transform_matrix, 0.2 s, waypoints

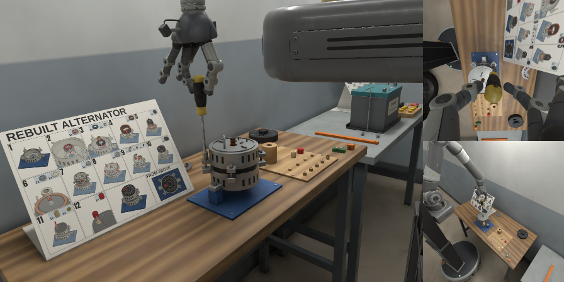R 449 -174 312, 0 0 -100, 94 -34 0, 43, tips 0 -34 175, 30 124 157, 0 32 178, -30 125 157. Base. Camera 21 530 433, 47 -82 -31, -88 -48 -7
matrix: 0.339 0.941 -0.002 0.449 0.941 -0.339 -0.004 -0.174 -0.004 -0.001 -1.000 0.312; gripper: 0.043; thumb: 0.000 -0.034 0.175; index: 0.030 0.124 0.157; middle: 0.000 0.032 0.178; ring: -0.030 0.125 0.157
base: 0.000 0.000 0.000

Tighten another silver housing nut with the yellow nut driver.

matrix: -0.108 0.994 -0.004 0.449 0.994 0.108 0.003 -0.174 0.004 -0.003 -1.000 0.313; thumb: 0.000 -0.035 0.175; index: 0.030 0.125 0.157
